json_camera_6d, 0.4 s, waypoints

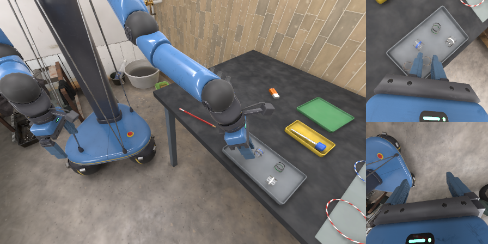R -398 70 579, 1 69 73, 10 72 -69, 94. L 199 87 511, 53 67 52, -24 71 -66, 24. Base. Camera 484, 0 -68 -73
{"right": {"position": [-0.398, 0.070, 0.579], "rotation": [0.995, -0.080, 0.056, 0.097, 0.721, -0.686], "gripper": 0.094}, "left": {"position": [0.199, 0.087, 0.511], "rotation": [0.813, -0.226, -0.537, -0.240, 0.710, -0.662], "gripper": 0.024}, "base": [0.000, 0.000, 0.000]}

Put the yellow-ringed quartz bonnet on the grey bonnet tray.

{"right": {"position": [-0.398, 0.070, 0.579], "rotation": [0.995, -0.080, 0.056, 0.097, 0.721, -0.686], "gripper": 0.094}, "left": {"position": [0.199, 0.103, 0.527], "rotation": [0.812, -0.229, -0.537, -0.237, 0.712, -0.662], "gripper": 0.022}, "base": [0.000, 0.000, 0.000]}
